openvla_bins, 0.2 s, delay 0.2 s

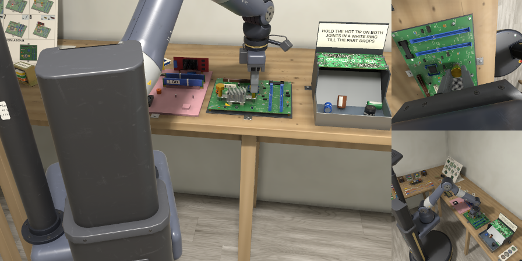R 170 -130 1273, 3 83 55, -7 55 -83, 23. Base. Camera 1469, -3 -83 -55

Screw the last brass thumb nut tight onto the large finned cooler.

128 128 128 131 204 178 0 128 128 128
